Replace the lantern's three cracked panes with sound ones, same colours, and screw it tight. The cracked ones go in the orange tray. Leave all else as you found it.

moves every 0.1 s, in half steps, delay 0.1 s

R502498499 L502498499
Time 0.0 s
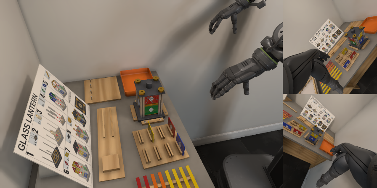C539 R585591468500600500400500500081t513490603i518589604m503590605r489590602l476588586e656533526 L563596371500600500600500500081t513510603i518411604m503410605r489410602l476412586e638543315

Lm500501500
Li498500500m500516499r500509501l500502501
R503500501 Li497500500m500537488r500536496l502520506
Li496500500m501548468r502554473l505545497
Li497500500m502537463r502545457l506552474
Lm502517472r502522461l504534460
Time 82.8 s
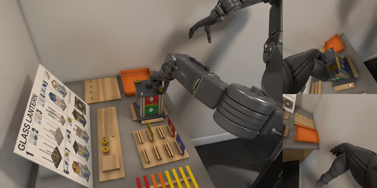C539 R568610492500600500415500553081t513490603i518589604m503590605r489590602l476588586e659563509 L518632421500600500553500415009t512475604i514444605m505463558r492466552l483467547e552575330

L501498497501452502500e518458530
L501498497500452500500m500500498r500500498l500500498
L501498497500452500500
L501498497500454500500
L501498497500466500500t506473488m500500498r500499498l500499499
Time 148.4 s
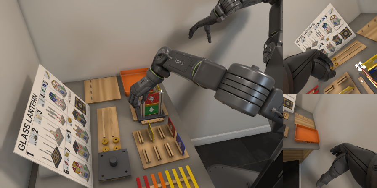C539 R568610492500600500415500553081t513490603i518589604m503590605r489590602l476588586e658563509 L496630401499600500596501530015t513474604i517447605m503446605r489446602l476444592e554569339

L563458608502494499500e526472599
L563462608502494499500e533474601
L559466603502494499500e532484597
L554476596e522500587
L544498576500496500500e507518565
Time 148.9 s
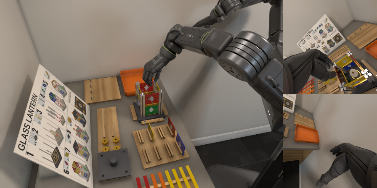C539 R568610492500600500415500553081t513490603i518589604m503590605r489590602l476588586e658563509 L509621424500600500594501534016t513475604i517447605m503446606r489446602l476444592e560561361

L532524553e497526549
L519540527e490528528
L510542511e485528513
L505530503502500499500e487520504
hold
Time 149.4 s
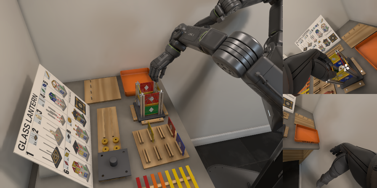C539 R568610492500600500415500553081t513490603i518589604m503590605r489590602l476588586e658563509 L514627434500600499593501536016t513475604i517447605m503446606r489446602l476444592e560566371

hold
hold
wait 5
L503498495
hold
L501500496
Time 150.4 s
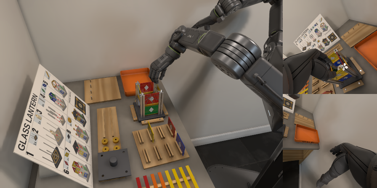C539 R568610492500600500415500553081t513490603i518589604m503590605r489590602l476588586e658563509 L514628434500600500593500536016t513475604i517447605m503446606r489446602l476444592e559567371

hold
hold
hold
L502506499500498500500
L500518500500496500500
L500532500
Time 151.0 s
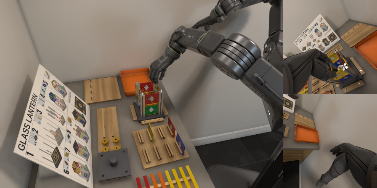C539 R568610492500600500415500553081t513490603i518589604m503590605r489590602l476588586e658563509 L514629434500600500593500536016t513475604i517447605m503446606r489446602l476444592e559567371

L500540500e486528509
L502538499500498500500e485528505
L501528497
L501516497
hold
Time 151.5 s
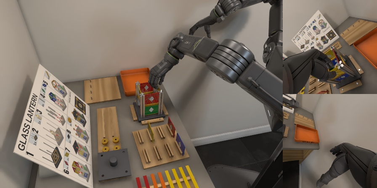C539 R568610492500600500415500553081t513490603i518589604m503590605r489590602l476588586e658563509 L514636434500600500593500538016t513475604i517447605m503446606r489446602l476444592e557571372

hold
hold
Lt500495500i500504500m500506500r500506500l500506500
hold
Lt500495500i500505500m500506500r500506500l501506500
Lt500495500i500505500m500506500r500506500l501506500
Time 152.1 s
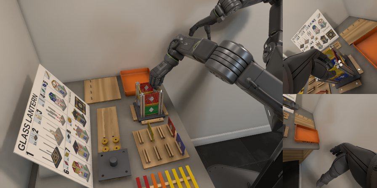C539 R568610492500600500415500553081t513490603i518589604m503590605r489590602l476588586e658563509 L514637434500600500592500538010t513472605i517449605m503450606r489450603l476448592e556572372

Lt500496500i500505500m500506500r500506500l500506500
Lt500495500i500505500m500505500r500503499l500505500
Lt500500499i500505500m500501499r500501499
Lt500493498i500502499m500502498r501503499l500504500
Lt501489496i500503498m500504498r501503499
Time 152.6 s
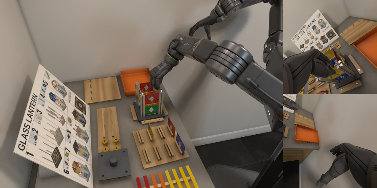C539 R568610492500600500415500553081t513490603i518589604m503590605r489590602l476588586e658563509 L514637434500600500593500538001t513469605i518456606m503455606r489454603l477455592e556572372

Lt502485495i500504497m500505498
Lr500504498
Li499505498m501506497l500501500
hold
hold
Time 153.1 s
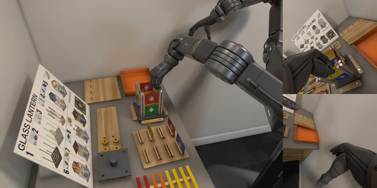C539 R568610492500600500415500553081t513490603i518589604m503590605r489590602l476588586e658563509 L514637434500600500593500538000t513467604i518456605m503455606r489454603l476459592e556572372

hold
L501498497500514500500
L501494497500528500500
L501480497500526500500e504482480
L501460497500516500500e515472489
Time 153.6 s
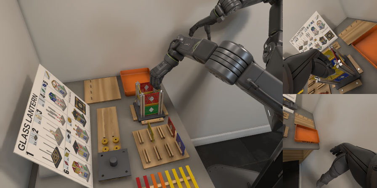C539 R568610492500600499415500553081t513490603i518589604m503590605r489590602l476588586e658563509 L514637434500600500595500531000t513467604i517456605m504456606r489455602l476459592e556572371

L501432497e526460496
L501408497500504500500e527458493
L501390497t500487495r500501500e527460491
L500386500e524468496
L497400511501504502500e522478510
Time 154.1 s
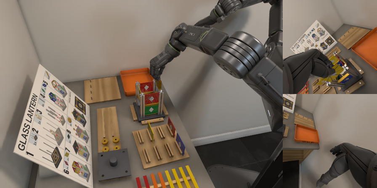C539 R568610492500600499415500553081t513490603i518589604m503590605r489590602l476588586e658563509 L514622434500600500597500524000t513467604i517455605m504456605r489457602l476459592e560564368

L493424523502508506500e519488521
L487458538504522518500i500507497m500504498r501502499e504502513
L483488550506536532500e485518501
L479520564509548541500e471534495
L474542576510556545500e461550498
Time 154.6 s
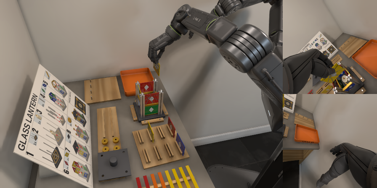C539 R568610492500600499415500553081t513490603i518589604m503590605r489590602l476588586e658563509 L511608441492600501599508513000t513467604i517455605m504456605r490458602l476459592e563562370

L471558585511558547500r499500500e455568504
L472566589512560549500e453580509
L473572585512558549500e451594505
L476578575512558549500e456596506
L479588564510552543500r501502500e463600508
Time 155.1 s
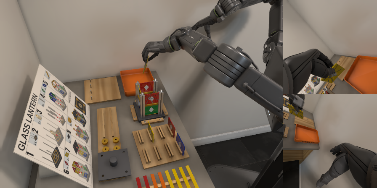C539 R568610492500600500415500553081t513490603i518589604m503590605r489590602l476588586e658563509 L503619459462591518588541475000t513466604i518455605m504456605r489457602l476459592e554575371

L483598556508546537500e466616505
L488612546506532523500e470640512
L492618534e480648511
Re498500501 L495602518e491630511
L498576507e499596509
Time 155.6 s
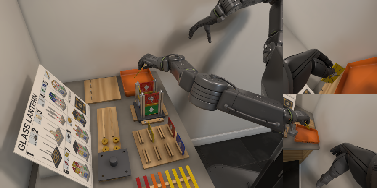C539 R568610492500600500415500553081t513490603i518589604m503590605r489590602l476588586e659563509 L499639472450579534565561454000t513466604i518455605m504456605r490458602l476459592e547600373

L500542500e501556504
hold
hold
Lt499488495r500502499
hold
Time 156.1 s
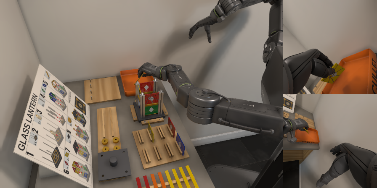C539 R568610492500600500415500553081t513490603i518589604m503590605r489590602l476588586e659563509 L498650473450579535564561454000t513466604i518455605m504456605r490458602l476459592e547613373

hold
L503508497
L503518497e502528499
L501532497e504546501
L501536497e506556500
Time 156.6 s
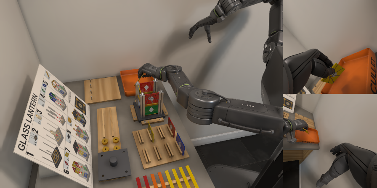C539 R568610492500600500415500553081t513490603i518589604m503590605r489590602l476588586e659563509 L498651473450579535565561454000t513466604i518455605m504457605r489459602l476459592e547614373

L501536497e508550499
L503528495t499491497i500506498m500503499e506538500
L501516497t499497499i500502499m500501499r500501500
Lt500501500i500499500m500499500r500499500l500499500
Lt500501500i500499500m500498500r500498500l500498500
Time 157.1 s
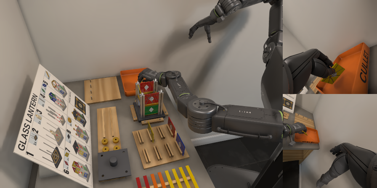C539 R568610492500600500415500553081t513490603i518589604m503590605r489590602l476588586e659563509 L498658473450579535565561454000t513467604i518455605m504457605r489459602l476459592e548623373

L503498497t500502500i500498500m500498500r500497500l500497500
Lt500502500i500498500m500497500r500497500l500497500
Lt500506500i500494500m500493500r500493500l500492500
L501498497t500510500i500490500m500488500r500488500l500484500
Lt499509500r500489500
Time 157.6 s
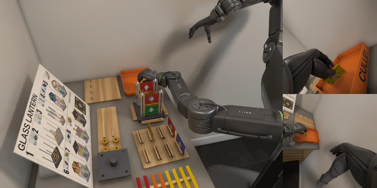C539 R568610492500600500415500553081t513490603i518589604m503590605r489590602l476588586e659563509 L498658473450579535564561454006t513471604i518451605m504452605r489454602l476455592e548623373

Lr500491500
hold
hold
hold
hold
